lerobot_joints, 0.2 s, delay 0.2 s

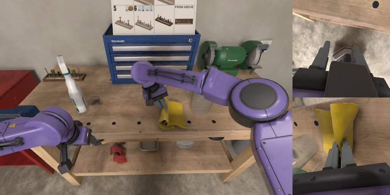R joints 113 3 62 64 -33 -120 90, 572 -79 955, 3 -43 -90, -6 90 -43, 10. L joints 140 71 49 142 -68 -90 96, 399 228 943, 34 1 -94, 2 -100 0, 52. Torso joints 681. Base. Head 0 42. Camera 134 0 1404, 74 0 -67, 0 -100 0
{"right_j1.pos": 112.9, "right_j2.pos": 2.8, "right_j3.pos": 61.8, "right_j4.pos": 64.3, "right_j5.pos": -32.9, "right_j6.pos": -120.3, "right_j7.pos": 89.9, "right_grip.pos": 10, "left_j1.pos": 139.9, "left_j2.pos": 71.5, "left_j3.pos": 48.9, "left_j4.pos": 142.2, "left_j5.pos": -68.0, "left_j6.pos": -90.3, "left_j7.pos": 96.0, "left_grip.pos": 55, "t1.pos": 681.3, "forward.pos": 0.0, "left.pos": 0.0, "turn_left.pos": 0.0, "pan.pos": 0.0, "tilt.pos": 42.0}

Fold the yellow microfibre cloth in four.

{"right_j1.pos": 107.8, "right_j2.pos": -9.1, "right_j3.pos": 58.2, "right_j4.pos": 53.3, "right_j5.pos": -31.9, "right_j6.pos": -126.8, "right_j7.pos": 93.8, "right_grip.pos": 6, "left_j1.pos": 139.8, "left_j2.pos": 71.6, "left_j3.pos": 48.8, "left_j4.pos": 142.2, "left_j5.pos": -68.2, "left_j6.pos": -90.2, "left_j7.pos": 95.9, "left_grip.pos": 55, "t1.pos": 682.2, "forward.pos": -0.1, "left.pos": 0.0, "turn_left.pos": 0.0, "pan.pos": 0.0, "tilt.pos": 42.1}
